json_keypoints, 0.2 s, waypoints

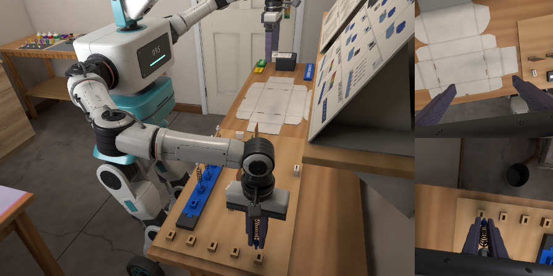R 590 -391 80, 0 -1 -100, -100 -2 0, 15. L 466 362 284, 0 0 -100, 0 -100 0, 128. Base. Camera 692 -838 700, -35 75 -56, 93 37 -8
{"right": {"points": [590.1, -390.6, 199.8, 607.7, -390.9, 79.8, 573.0, -391.8, 79.7]}, "left": {"points": [466.3, 362.6, 403.7, 466.5, 288.4, 283.8, 466.1, 436.4, 283.6]}, "base": [0.0, 0.0, 0.000]}

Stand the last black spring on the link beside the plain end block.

{"right": {"points": [551.8, -373.4, 203.4, 561.6, -373.8, 83.4, 541.6, -374.3, 83.4]}, "left": {"points": [466.2, 362.3, 403.9, 466.4, 288.1, 284.0, 466.1, 436.1, 283.8]}}
